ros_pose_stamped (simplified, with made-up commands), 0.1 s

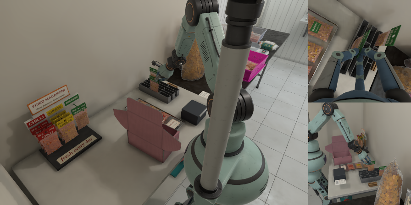R 535 -287 144, 58 -3 -81, 1 -100 4, 0, tips 0 -10 146, 7 4 146, -5 4 146. Base. Camera -147 589 837, 49 -61 -62, -77 -64 1
pose: {position: {x: 0.5347, y: -0.2872, z: 0.1442}, orientation: {x: 0.952, y: 0.009, z: 0.304, w: 0.018}}
gripper: {position: 0.0000}
thumb: {thumb_x: 0.0000, thumb_y: -0.0097, thumb_z: 0.1462}
index: {index_x: 0.0066, index_y: 0.0040, index_z: 0.1461}
middle: {middle_x: -0.0053, middle_y: 0.0038, middle_z: 0.1464}
base: {forward: 0.0000, left: 0.0000, turn_left: 0.000}

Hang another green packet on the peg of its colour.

pose: {position: {x: 0.5338, y: -0.2877, z: 0.1798}, orientation: {x: 0.952, y: 0.011, z: 0.304, w: 0.017}}
thumb: {thumb_x: 0.0000, thumb_y: -0.0013, thumb_z: 0.1419}
index: {index_x: -0.0029, index_y: -0.0018, index_z: 0.1398}
middle: {middle_x: 0.0056, middle_y: -0.0028, middle_z: 0.1398}
base: {forward: -0.0001, left: -0.0002, turn_left: 0.000}
